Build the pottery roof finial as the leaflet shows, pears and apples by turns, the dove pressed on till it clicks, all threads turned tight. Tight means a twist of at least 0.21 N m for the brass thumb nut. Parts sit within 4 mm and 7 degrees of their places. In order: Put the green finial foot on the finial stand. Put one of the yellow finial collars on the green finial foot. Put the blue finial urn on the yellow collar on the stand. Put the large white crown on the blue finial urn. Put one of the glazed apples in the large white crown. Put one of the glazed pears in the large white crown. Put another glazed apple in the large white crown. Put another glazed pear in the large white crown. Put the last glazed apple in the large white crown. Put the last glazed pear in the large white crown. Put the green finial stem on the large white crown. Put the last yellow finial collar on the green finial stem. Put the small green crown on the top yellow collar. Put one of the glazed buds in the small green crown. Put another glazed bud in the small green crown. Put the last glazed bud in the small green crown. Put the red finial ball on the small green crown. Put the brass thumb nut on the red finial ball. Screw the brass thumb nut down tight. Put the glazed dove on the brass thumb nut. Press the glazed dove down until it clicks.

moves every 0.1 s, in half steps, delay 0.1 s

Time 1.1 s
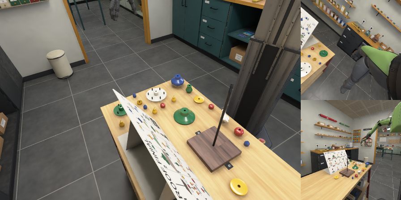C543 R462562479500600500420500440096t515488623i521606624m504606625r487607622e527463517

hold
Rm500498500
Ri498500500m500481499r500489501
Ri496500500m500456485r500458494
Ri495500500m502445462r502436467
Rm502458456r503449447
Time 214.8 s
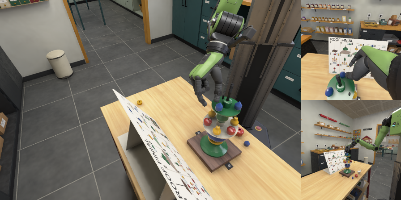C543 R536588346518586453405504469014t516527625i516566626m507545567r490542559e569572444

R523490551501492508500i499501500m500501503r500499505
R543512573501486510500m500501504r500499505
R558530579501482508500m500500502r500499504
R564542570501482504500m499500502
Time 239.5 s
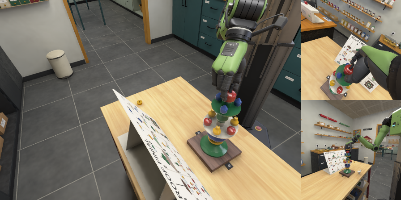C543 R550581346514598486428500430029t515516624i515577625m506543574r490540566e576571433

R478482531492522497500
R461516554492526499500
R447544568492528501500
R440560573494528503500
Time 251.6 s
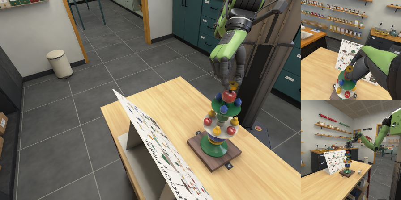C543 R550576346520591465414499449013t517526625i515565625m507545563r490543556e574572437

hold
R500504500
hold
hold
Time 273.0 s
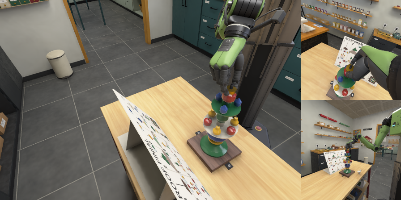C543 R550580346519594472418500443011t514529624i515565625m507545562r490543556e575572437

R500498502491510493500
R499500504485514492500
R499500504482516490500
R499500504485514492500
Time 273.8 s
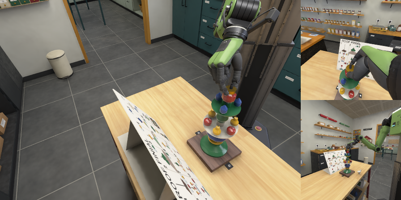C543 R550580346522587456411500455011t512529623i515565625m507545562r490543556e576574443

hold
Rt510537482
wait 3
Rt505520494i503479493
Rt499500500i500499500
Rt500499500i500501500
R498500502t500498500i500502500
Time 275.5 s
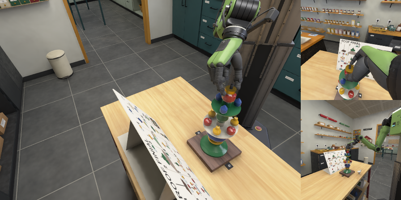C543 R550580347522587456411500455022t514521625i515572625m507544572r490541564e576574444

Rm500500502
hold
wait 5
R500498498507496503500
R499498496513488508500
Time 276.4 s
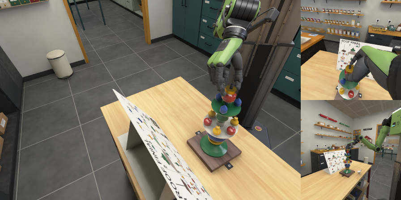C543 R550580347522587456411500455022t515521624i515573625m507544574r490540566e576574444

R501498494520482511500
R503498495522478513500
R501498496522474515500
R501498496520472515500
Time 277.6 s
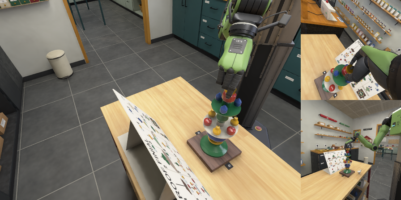C543 R550580346500600500451499413022t515521624i515573625m507544574r490540566e576570429

R504500497508470517500
R504500499507468519500
R504500499505468520500
R506500501505468520500
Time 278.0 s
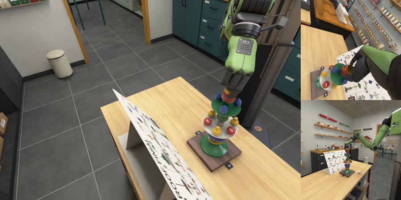C543 R550580346485599504472499404022t515521624i515573625m507544574r490540566e577570427

R504500501505470520500
R504502501503472520500
R504502501501476518500
R504502501500482514500
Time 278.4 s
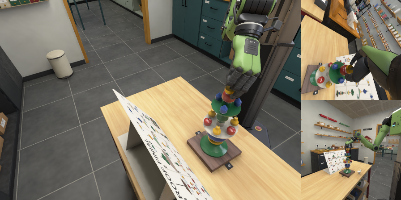C543 R550580346470595502494500400022t515521624i515573625m507544574r490540566e580571429

R502500500501490508500
hold
hold
hold
R502500502t500504500i500495500
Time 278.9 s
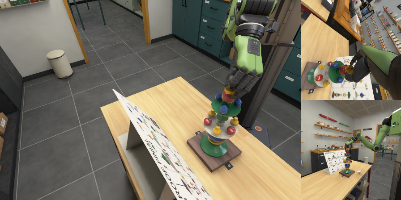C543 R550580346465594500500500400022t515521624i515573625m507544574r490540566e581571430

hold
Rt500504500i500494500
Rt500503500i500494500
Rt500503500i500494500
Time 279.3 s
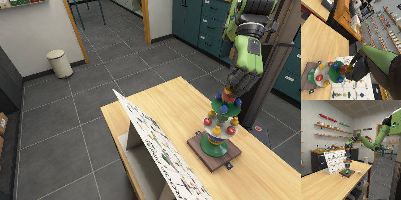C543 R551580346466594500500500400015t515526624i515567626m507544574r490540566e581572430

Rt500501500i500499499
Rt501514497i503484495m500500498r500500499
R500500502t503529489i506470487m500500497r500500497
Rt505539482i508460479
R500498502500502498500i508461480m500500497r500500497
R500498500499508494500t503537482i508460479m500500497r500500497
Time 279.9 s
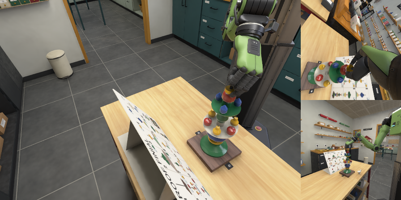C543 R551580346466594500500500400011t516529624i515565625m507544572r490540563e581572430

R500498498499514490500t503537483m500500497
R498498498500518486500m500500497r500500497
R498498498500522484500
R498498498497526482500m500500497r500501497
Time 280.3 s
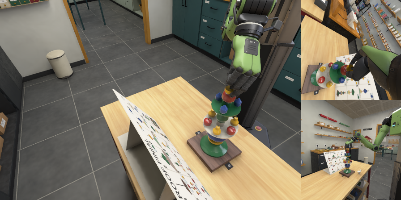C543 R550580346474596503489500401011t514529624i516565625m507544568r490540560e580571429

R496498499495526482500
R496498501495526482500t507537482m500500497r500501498
R496498501496526484500
R494498501496522486500t510537482m500501498r500501499
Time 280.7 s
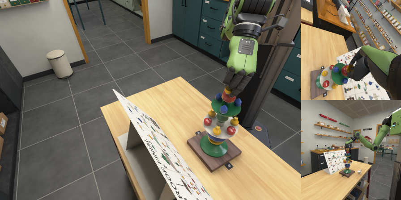C543 R551580346487599503470499405010t510529623i516564625m507544565r490541557e578570428

R494498503497518490500
R496498503499510494500t513538482i507462480m500501499r499501499
R496498503
hold
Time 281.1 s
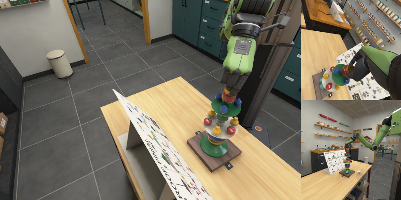C543 R551580346494600502460500408011t509529623i516564625m507545563r490542556e577570428

Rt515539482
R496498503500502500500
R496498503499506496500
R497498505497512494500t515539481i507463481
R495498505495520491500
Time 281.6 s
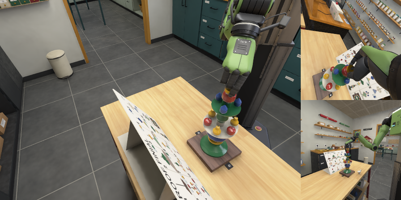C543 R551580346495600502459500409011t510529624i516564625m507545563r489543556e577570428

R495498505494524487500
R495498505492526487500
R495498505492524487500
R497498505490524487500t516539481i507463481
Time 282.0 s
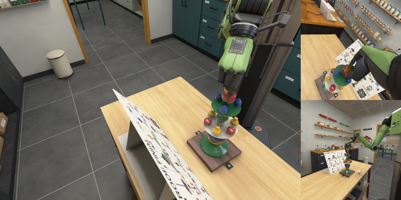C543 R550580346503600497446500416011t511529624i516564625m507545563r489543556e576570429

R497498507490524487500
R497498507492520489500
R497498505495516493500
hold
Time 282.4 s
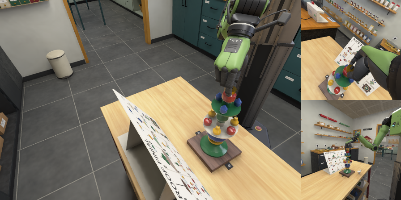C543 R550580346511599490433500425011t511529624i516564625m507545563r489543556e576571431

R499498504498504498500t517539480
hold
hold
R499498504497508496500
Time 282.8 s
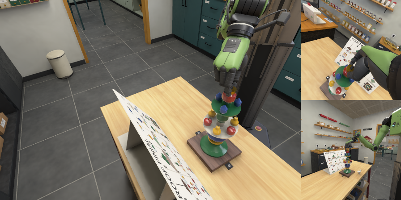C543 R550580346512598487431499428011t512529624i516564625m507545563r489543556e576571432

R499498504493516491500
R499498506488522488500
R499498506486524488500
R499498506486520490500
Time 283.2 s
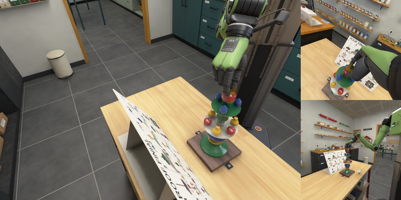C543 R550580346516597481425500434011t513529623i515565625m507545563r489543556e576571434

R499498506489516492500
R499498504493512495500
R498498502497506496500t516538481i508462481
hold
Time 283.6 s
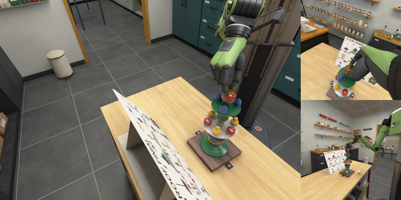C543 R550580346519594472418500442011t513529623i515565625m507545563r489543556e576572437

hold
R499498504495506497500
R499498504491512493500
R499500506486516490500
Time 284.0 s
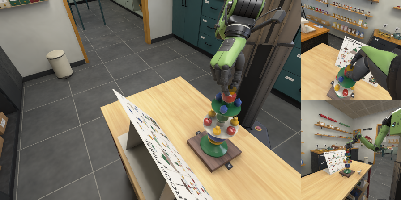C543 R550580346520593470417499444011t514529624i515565625m507545563r489543556e576573437

R499500508484518488500
R499500508484516490500
R499500506489512492500
R499500506493508495500
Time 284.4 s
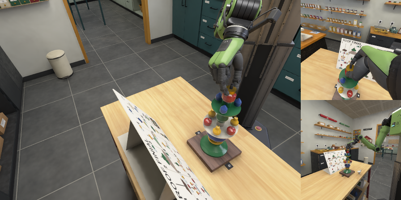C543 R550580346522588459412499452011t514529623i515566626m507545563r489543556e576574442

hold
hold
hold
R497498510t502530485
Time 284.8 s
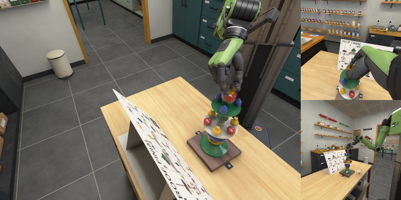C543 R550580346522586455411499454006t526534622i515565625m507545563r489543556e576574444

Rt490512494i508464480
Rt489502502i508464480r500501500
Rt490499504i508465480
Rt492499503i508465479
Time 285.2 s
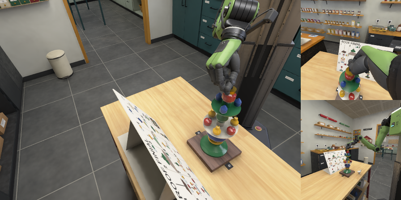C543 R548580345522586455410499455000t528565608i516557624m507545563r489543556e575574443

Rt491499502i508463478
hold
R512504514
Rt491496504i507465479
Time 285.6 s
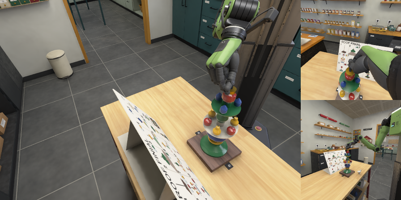C543 R548579345522586455410500456000t528566608i516557625m507545563r489544556e575574443

R507494505500500500500t492497503i507464477
Rt492496503
Ri507466478
Rt493497502i506468478
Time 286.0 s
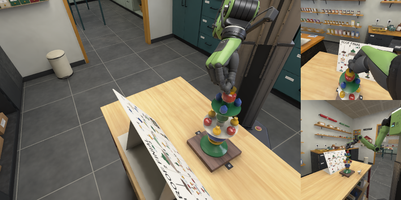C543 R548579345522586455410500456000t528565609i517554624m507545563r489544556e575573442

Ri506469478
Rt493496503i505470479m500500499
R512496510t494492506i503475483m500500498r500500498
Rt493484510i502485490m500499501r500499501
Rt493466515i496510499m499498505r501499505
Rt489456516i491527501m499499511r501497510
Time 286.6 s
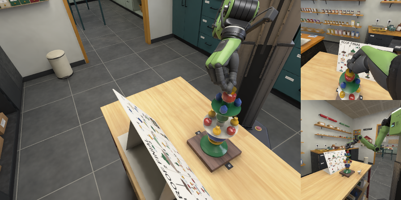C543 R548579345522586454410500456000t534560611i523550620m507545563r489543556e575573442

Rt487461513i488533504m500500508r500499507
R495504505t493473504i492525502m500500506r500499505
R492502501500500500500t495489500i499507501m500500502r500499503
Rt495496499i500498500m500500502r500499502
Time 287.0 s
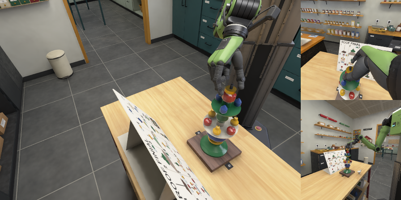C543 R549579346522586454410499456033t520516626i513583624m506544573r490541565e575574443

R504500499t497500499i501495500
R506500499t498501499i501496500
Ri501498501
Rt499501500i501498501
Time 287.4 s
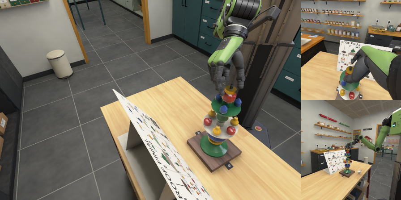C543 R549579346522586454410499456031t516515625i514579624m506544574r490540566e575574443

Rt499501500
R500496498
R498480498
R496466499500502502500t500501500
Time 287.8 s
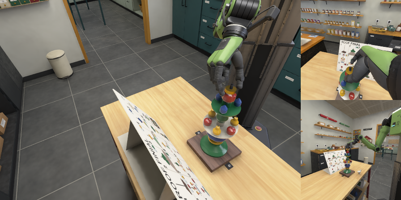C543 R549578346522586455410499456030t515516625i515577625m506544574r490540566e575574443

R497470496507498503500i501499500
R500484498513490506500
R504494497518484510500i500499500
R504496499520482511500
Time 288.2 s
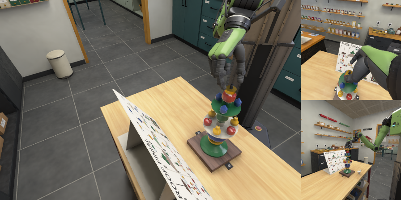C543 R548573346520590461412499452029t516517625i515577625m506544574r490540566e574572438

R504496499520480511500
R504498499518480512500
R504498497516478512500
R504498499516478512500
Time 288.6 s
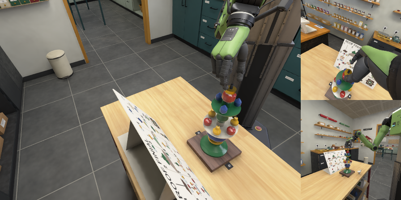C543 R549573346517596476420499440029t516517625i515576625m506544574r490540566e573570432

R504498499514478512500
R504498499514478512500
R506498499512476512500
R506498499512476512500
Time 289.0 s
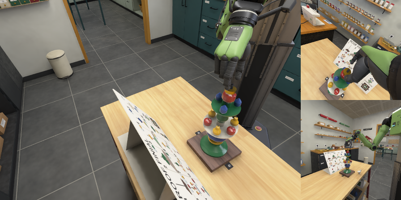C543 R550573346511599489432499427029t516517625i515576625m506544574r490540566e574569428

R504500499512476512500
R504498499510476513500
R504498499508480511500
R504498501505484507500
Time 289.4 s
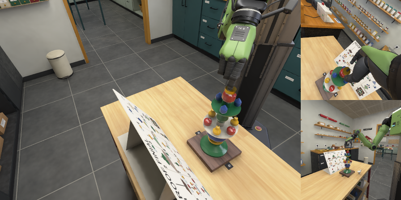C543 R550573347503600498446500416029t516517625i515576625m506544574r490540566e574568426

R502500502503492504500
hold
R500500500500500500500
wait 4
R502506498503492504500t500505499i501497500
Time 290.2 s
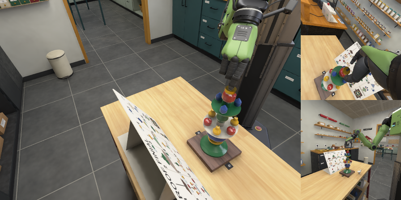C543 R550572347500600500450500413029t516517625i515576625m506544574r490540566e575568425

R502512498505484509500t501518496i502484497m500500498r500500498
R502518498506476513500t500505499i501496500m500500501r500500499
R502522498507472517500t501517496i502484496m500500498r500500498
R504522497507470517500t499493502i499506502m500500501r500500501
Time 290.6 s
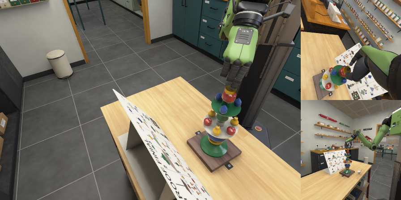C543 R550575346494600503460500409012t516528623i516566624m506544573r490540565e576569425

R504522497507470517500
R502522498504476516500i498511502
R502516498502482512500
R502506500501490506500i500501500
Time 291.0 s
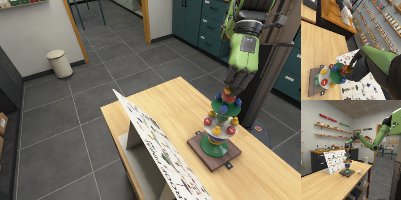C543 R550579346481598504479500402020t515523625i515572626m506544574r490540566e578570427

R502502500
Ri500499500
hold
hold
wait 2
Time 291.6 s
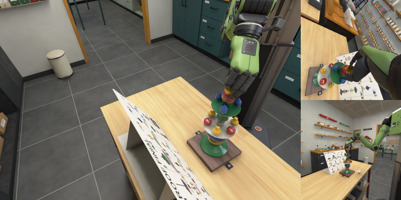C543 R550580346478597504484500401022t515521625i515572625m506544574r490540566e579570428

R500498502t500506500i500495500
hold
Rt500506500i500495500
R498500500t500505500i500495500
Rt500501500i500495500
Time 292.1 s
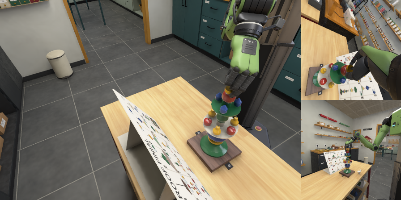C543 R550580346478597504483500401015t515526625i515568625m506544574r490540566e579570428

Rt501508498i501493498
Rt502524492i503478492m500500498r500500498
Rt504538483i506466483m500500497r500500497
Rt505541480i507463481m500500497
R500498500500502498500t505541480i507462481m500500497r500500497
R500498500499508494500m500500497r500500497
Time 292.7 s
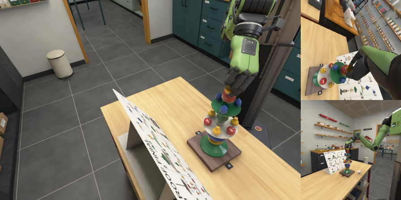C543 R550580346478597504483500401011t515529624i516565625m507544571r490540563e579570428

R498498500497514490500m500500497
R496498501496522486500m500500497r500501497
R496498501496526484500
R494498501496528484500t508540480m500500497r500501497
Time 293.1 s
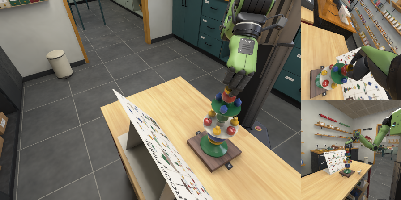C543 R550580346486599504471500404010t512529624i516565625m507544567r490541559e578570428

R494498501494528485500
R494498501492528485500t511540480m500500497r500501498
R492498503492528485500
R492498503494524487500t515540480m500501498r500501499
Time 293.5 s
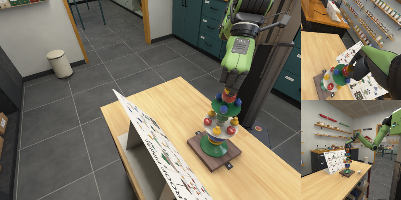C543 R551580346499600500453499412010t508530624i517565625m507544564r490542557e577570428

R494500503495518491500
R494498503497510494500
Rt519540480i505463481
hold
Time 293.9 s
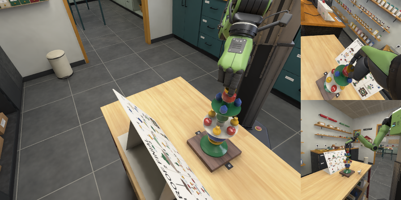C543 R551580346504600497444500417010t506530623i518565625m507545563r490543556e576570429

hold
R494500503497508496500t520540480r500501500
R493500505495518491500
R493500505490524487500t522541479
R491500505488528486500
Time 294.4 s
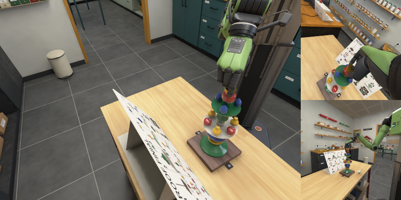C543 R551580346507600494440500420010t506530623i518565625m507545563r490543556e576570430

R491500507486528486500
R491500507486528486500t523541479
R493500507488524488500
R491500507491518491500
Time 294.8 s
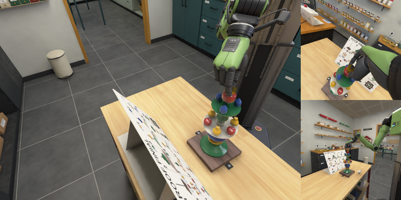C543 R551580346515597483426500433010t512530624i518565625m507545563r490543556e576571433

R490500514495512495500t494526485
R497498523t491502501i506470482
Rt491500503i506473484
Rt492501502i506473484
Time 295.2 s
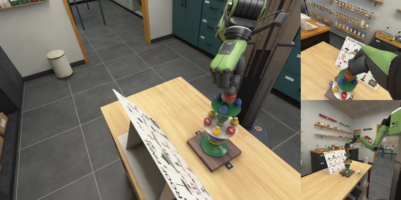C543 R549580343518595476420500439000t528564608i517552622m507545563r490543556e575572434

hold
hold
hold
Rt491497503i505476487m500501498r500501498
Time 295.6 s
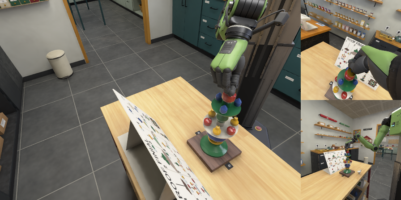C543 R549580343518595476420500440000t528565610i517553623m507545563r490543556e575572434

Rt490489507i503484491m500501497
R500494512498500500500t490482510i501491495m500501498r500501498
Rt489482510i500492495m499500500r500500499
Rm500500502r500500501
Rt490487507m500499502
